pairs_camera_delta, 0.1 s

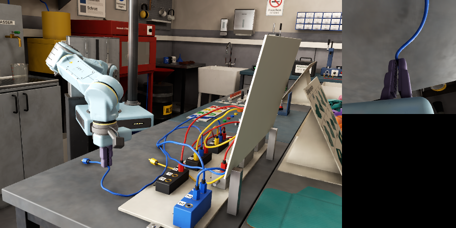R -182 135 860, -3 97 23, -70 15 -69, 4. Camera 393, 4 -97 -24

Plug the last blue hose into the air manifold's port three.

position x=+12 y=+28 z=-6 rotation rx=+0.3 ry=-0.2 rz=+0.1 grip=-4
